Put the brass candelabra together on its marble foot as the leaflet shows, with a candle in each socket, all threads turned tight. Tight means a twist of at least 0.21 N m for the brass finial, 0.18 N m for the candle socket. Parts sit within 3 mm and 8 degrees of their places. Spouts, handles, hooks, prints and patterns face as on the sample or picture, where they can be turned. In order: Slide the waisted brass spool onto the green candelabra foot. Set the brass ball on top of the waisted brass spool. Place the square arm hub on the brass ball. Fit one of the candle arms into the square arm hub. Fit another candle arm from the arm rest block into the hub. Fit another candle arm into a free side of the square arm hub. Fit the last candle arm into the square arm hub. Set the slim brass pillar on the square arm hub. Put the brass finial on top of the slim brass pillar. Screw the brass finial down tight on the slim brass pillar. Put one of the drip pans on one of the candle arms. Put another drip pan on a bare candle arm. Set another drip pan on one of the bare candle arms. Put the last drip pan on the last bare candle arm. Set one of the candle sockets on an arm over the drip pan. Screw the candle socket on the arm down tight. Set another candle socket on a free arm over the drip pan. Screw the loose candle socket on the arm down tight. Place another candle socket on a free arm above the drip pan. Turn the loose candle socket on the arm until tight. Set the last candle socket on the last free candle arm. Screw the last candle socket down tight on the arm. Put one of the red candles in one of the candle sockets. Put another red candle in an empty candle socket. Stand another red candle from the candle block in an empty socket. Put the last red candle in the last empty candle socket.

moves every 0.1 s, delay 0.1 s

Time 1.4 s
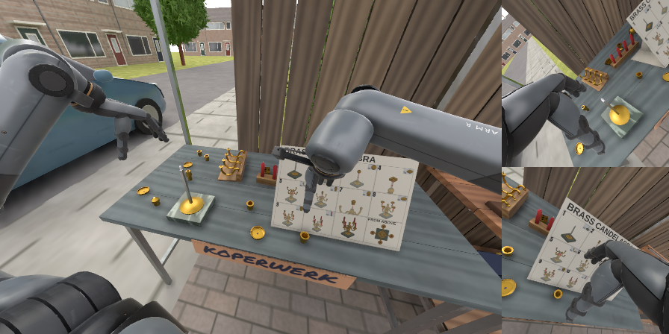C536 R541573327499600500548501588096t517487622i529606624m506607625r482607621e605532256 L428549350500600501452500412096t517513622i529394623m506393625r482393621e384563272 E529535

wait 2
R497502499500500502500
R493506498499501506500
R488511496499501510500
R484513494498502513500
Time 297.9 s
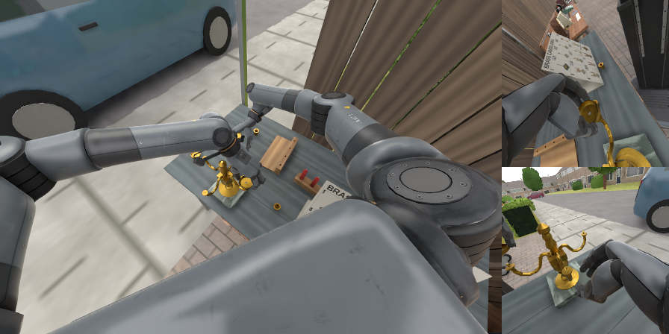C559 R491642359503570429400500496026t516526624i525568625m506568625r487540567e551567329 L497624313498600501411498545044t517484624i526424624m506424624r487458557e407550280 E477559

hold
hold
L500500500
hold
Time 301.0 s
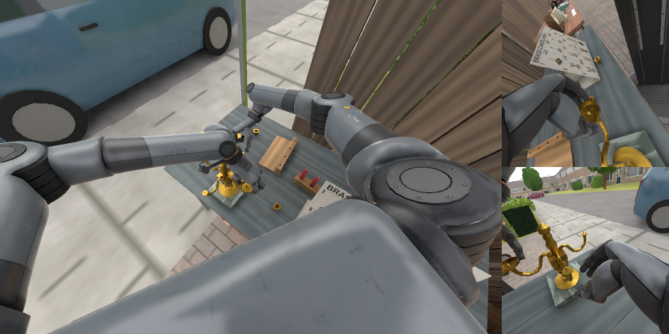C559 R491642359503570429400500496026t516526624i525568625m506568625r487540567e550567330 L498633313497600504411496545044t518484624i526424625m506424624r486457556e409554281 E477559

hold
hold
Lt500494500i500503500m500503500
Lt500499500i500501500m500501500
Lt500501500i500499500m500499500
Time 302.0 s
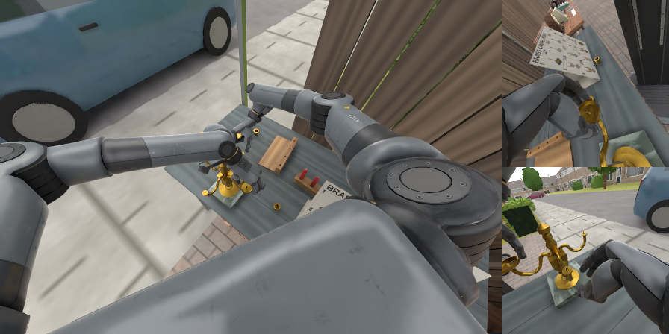C559 R491642359503570429400500496026t516526624i525568625m506568625r487540567e550567330 L497633313497600504411496545052t517488624i527420625m506420625r486457556e409554280 E477559

Lr500500506
Lr500501505
Lr500501505
Lr500502504
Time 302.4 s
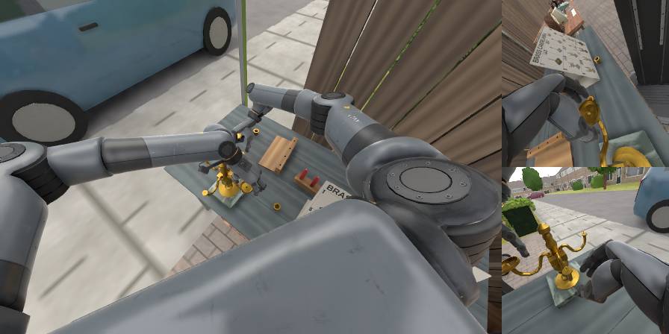C559 R491642359503570429400500496026t516526624i525568625m506568625r487540567e550567330 L497633313497600504411496545067t517495624i527412625m506412625r487459563e409554280 E477559

hold
hold
R497490506502500501500 L500490499
R495478512504500502500 L500480499
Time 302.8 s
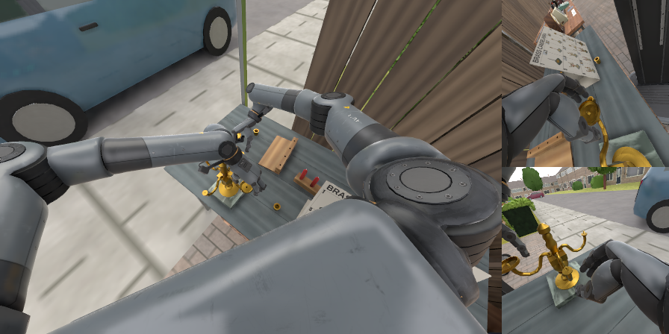C559 R491641359503570429400499496026t516526624i525568625m506568625r487540567e550567330 L497633313497600504411496545067t517495624i527412625m506412625r487460566e409554280 E477559

R500463514508499503500e520474507 L497472500499497500500
R508453511511498504500e536466506 L493468502498495500500
R518448507512498505500e549463499 L480467506496491499500
R524448503512498506500e549464494 L467469510495487498500
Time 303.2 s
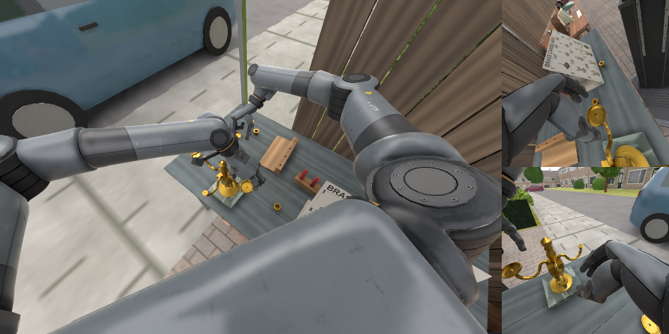C559 R493625365500579439400495493026t516526624i525568625m506568625r487540567e559557332 L495621313498600502409497541068t517495624i527412625m506412625r487460566e406549279 E477559

R528450500512498506500 L459473513494486497500
R529451497513498507500 L455476514494487497500
R532455495513498507500 L454479514494487498500e477489477
R533457494513498507500 L455479514495487498500e480488478
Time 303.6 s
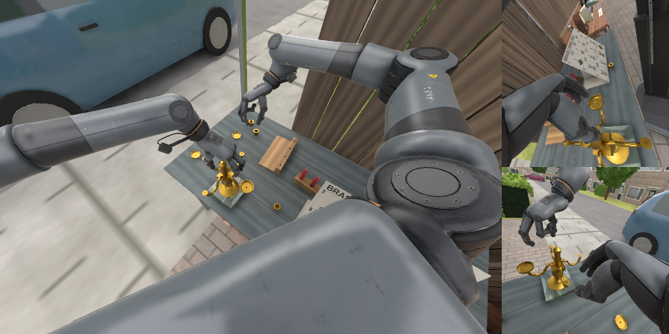C559 R505604365494589456401488489026t516526624i525568625m506568625r487540567e580543327 L477609319502600494402504521068t517495624i527412625m506412625r487460566e394544270 E477559

R530466494512498507500 L455480515495487497500e483492479
R524478494510498507500 L453482515495487497500e484495480
R512490497506499504500 L452484515495487497500e488495482
R503497499502499501500 L451484515496487497500e489495483
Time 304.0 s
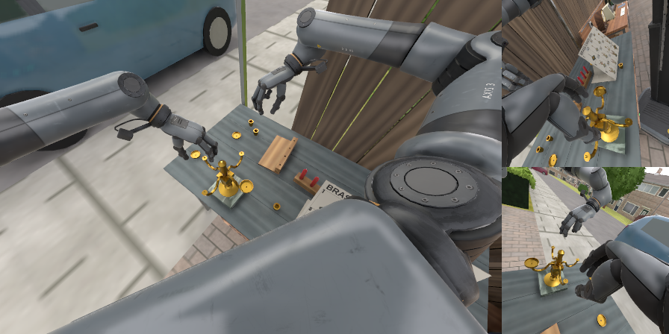C559 R516591364485595472403480484026t516526624i525568625m506568625r487540567e595533316 L457601325508599488400509501068t517495624i527412625m506412625r487460566e386540261 E477559

L451485516496487496500e491497486
L451486515496487496500e493497488
L452486514496486496500e494499489
L454488513496485496500e495499492
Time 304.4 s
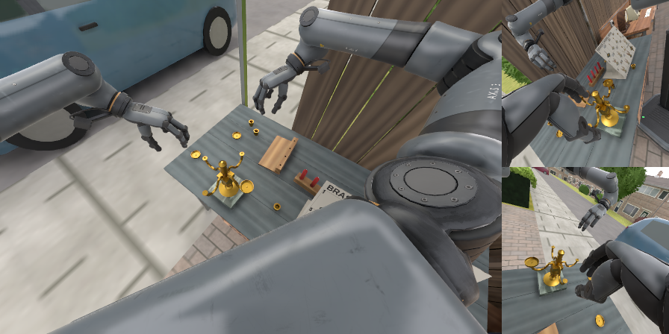C559 R516591363486595472403480483026t516526624i525568625m506568625r487540567e597532315 L437594331517597484403514481068t517495624i527412625m506412625r487460566e382538254 E477559

L462493511497486495500e496501493
L471497508497488495500e497502495
L484500505498493497500
L496500502500497500500
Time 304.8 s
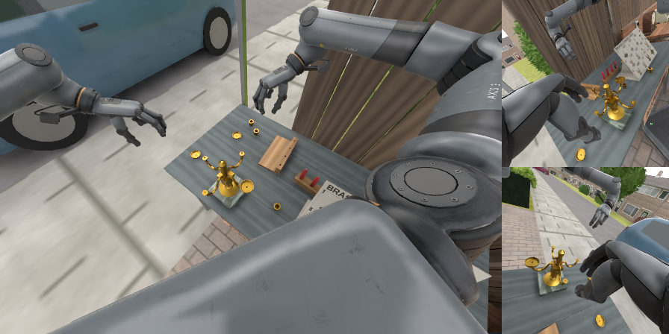C559 R516591363486595472403480483026t516526624i525568625m506568625r487540567e597532315 L422591335527595484410520462068t517495624i527412625m506412625r487460566e381539251 E477559

hold
L501499499
hold
hold
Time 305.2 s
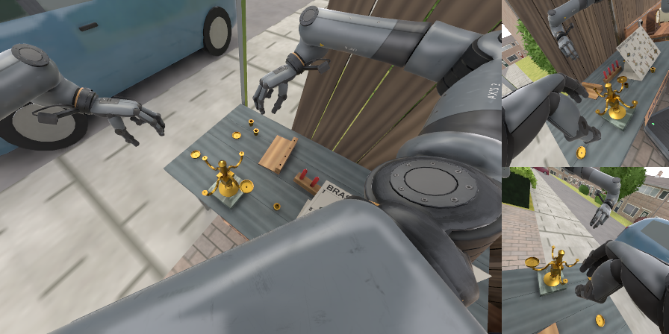C559 R516591363486595472403480483026t516526624i525568625m506568625r487540567e596532315 L421591335527595485410519461068t517495624i527412625m506412625r487460566e380539250 E477559

R499501500 L500502500
R500506500e500504500 L500506500e501506501
R501513500e500511500 L500512500e501512501
R500518500e500518500 L500518500e500518501
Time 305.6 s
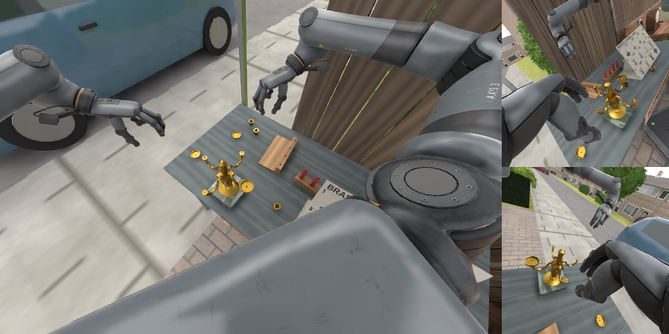C559 R516592363486595472403480483026t516526624i525568625m506568625r487540567e596531315 L422592335527595485410519461068t517495624i527412625m506412625r487460566e380538250 E477559

R500523501e500522500 L500523500e500522501
R500527500e500524501 L500527500e501525502
R500523500e500520500 L500523500e500522501
R500519500e500518500 L501519500e500519501
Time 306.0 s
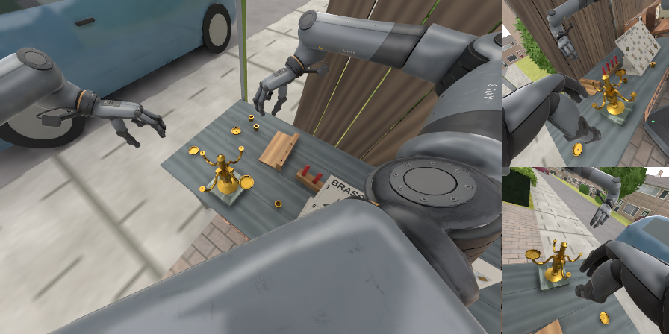C559 R516594363486595472403480483026t516526624i525568625m506568625r487540567e596532315 L421594335527595484410519461068t517495624i527412625m506412625r487460566e380539250 E477559

R500517500e500518500 L501517499e500518501
R500518499e500519500 L500519499e500519501
R500519500e500521500 L500520500e500521501
R500522500e500523500 L500522500e500523501
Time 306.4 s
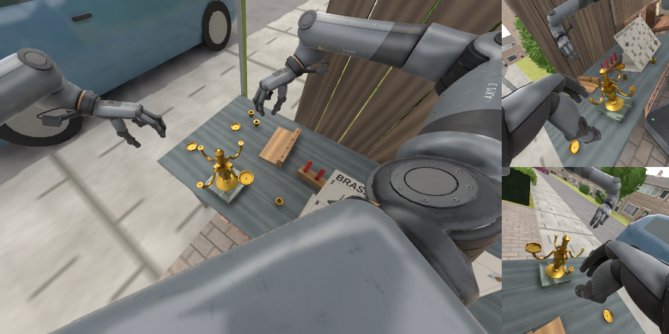C559 R516593363486595472403480483026t516526624i525568625m506568625r487540567e596531316 L422593335527595485410519461068t517495624i527412625m506412625r487460566e380538250 E477559

R500524500e500523500 L500523500e500523501
R500523500e500523500 L500522500e500523501
R500522500e500523500 L500522500e500523501
R500522500e500523500 L500523500e500523500
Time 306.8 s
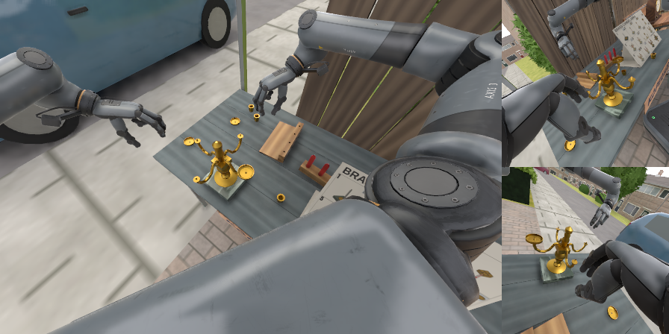C559 R516593363486595472403480483026t516526624i525568625m506568625r487540567e596531315 L422593336527595485410519461068t517495624i527412625m506412625r487460566e380538250 E477559

R500521500e500521500 L500521500e500522501
R500516500e501519499 L500516500e500519500
R500510500e501514499 L500510499e500513500
hold
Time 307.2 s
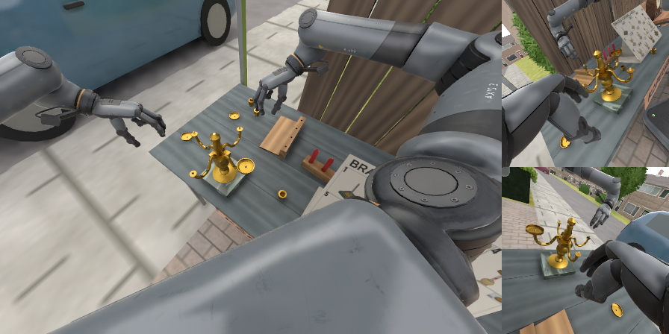C559 R516592363486595472403480483026t516526624i525568625m506568625r487540567e596532315 L422592335527595485410519461068t517495624i527412625m506412625r487460566e380538250 E477559

hold
hold
hold
R499495502501500499500t500499500i500501500m500501500
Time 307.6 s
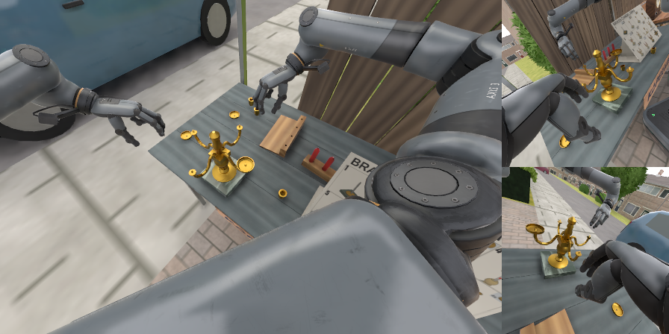C559 R516592364486595472403480483026t516526624i525568625m506568625r487540567e596532315 L422592335527595485410519461068t517495624i527412625m506412625r487460566e380539250 E477559

R501490502503500499500t500493500i501507500m500506500
R516490491504500498500t500488500i501512500m500512500
R533494478504500498500t500484500i502516500m500516500
R544497471504500498500t500485500i501514500m500514500
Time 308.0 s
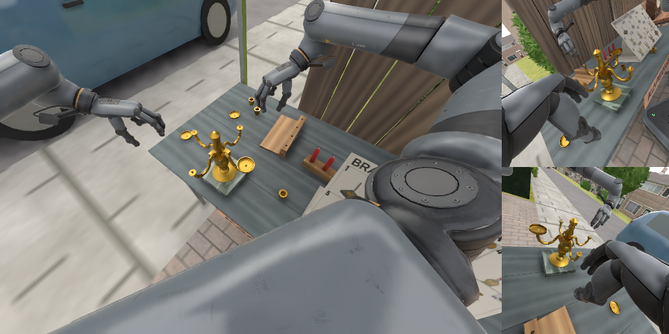C559 R520588361488596476403483483043t516518624i526577625m506577625r487540567e599530312 L422592335527595485410519461068t517495624i527412625m506412625r487460566e381539250 E477559

R546499470503499499500m500509500
R545501470503499499500
R544502470503499498500
R544503470502500498500
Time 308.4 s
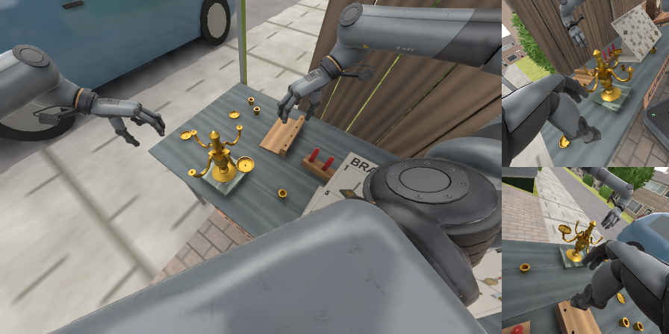C559 R539588349490598482403486481066t516505624i527588625m506588625r487540567e609521296 L422592335527595485410519461068t517495624i527412625m506412625r487460566e380539250 E477559

R545504470502500498500
R545505469502499498500e505484461
R544506470502499499500
R544507471502500499500
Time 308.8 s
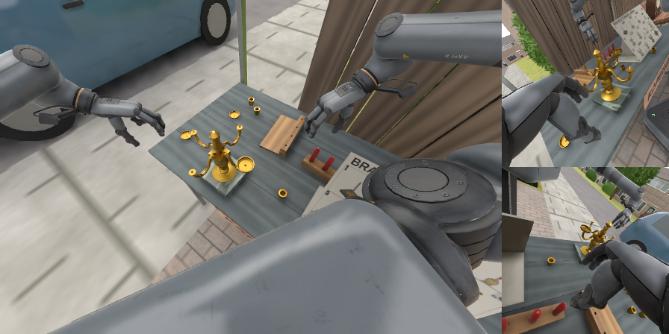C559 R558590336492599486403489480067t516505624i527588625m506588625r487540567e612511278 L422592335527595485410519461068t517495624i527412625m506412625r487460566e380539250 E477559

R544508470502500498500
R543509469502499498500
R544510470
R543511470501499499500
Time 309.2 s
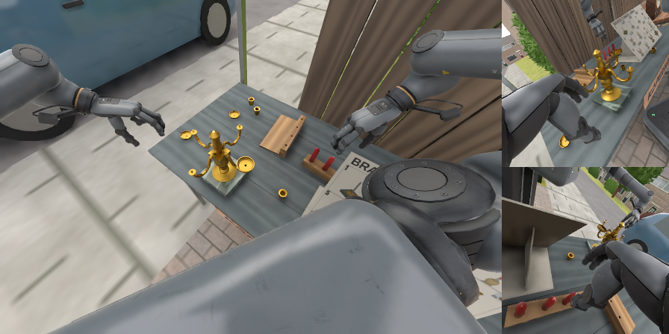C559 R577593323494599489402492480067t516505624i527588625m506588625r487540567e611506263 L422591335527595485410519461068t517495624i527412625m506412625r487460566e380539250 E477559

R543512471502500498500
R543513471502500498500
R542515471502500498500
R542517471502499498500
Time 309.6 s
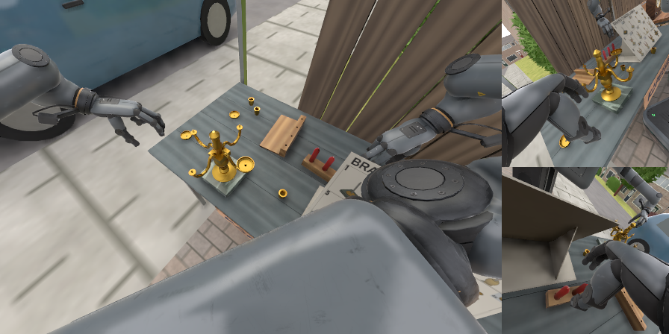C559 R596599311495600493402494479067t516505624i527588625m506588625r487540567e609502254 L422591335527595485410519461068t517495624i527412625m506412625r487460566e380539250 E477559

R542519471502499498500
R540521472502500498500
R539524473502500498500
R536528474502500499500
